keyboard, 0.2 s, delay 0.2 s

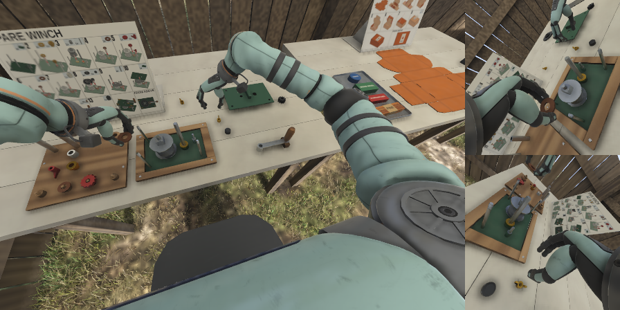R -57 384 419, 0 100 0, -100 0 6, 37, tips 12 14 104, 20 64 105, 5 64 105. L -271 337 246, 0 100 -1, -11 -1 -99, 28, tips 13 -18 104, 20 -58 106, 6 -59 105. Base. Camera 500, 3 87 50, 100 -4 0

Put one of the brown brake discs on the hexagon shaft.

L> d37 w23 q1 x15
